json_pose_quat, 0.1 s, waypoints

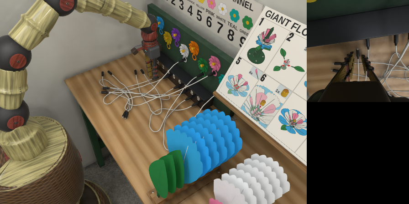R 668 133 37, 5 -1 -100, -3 -100 1, 24. Camera 179 -831 919, 32 63 -71, 88 -48 -4
{"arm": {"position": [0.668, 0.133, 0.037], "rotation": [0.003, 1.000, -0.014, 0.024], "gripper": 0.024}}

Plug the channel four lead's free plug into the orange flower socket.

{"arm": {"position": [0.669, 0.133, 0.023], "rotation": [0.003, 1.000, -0.010, 0.025]}}
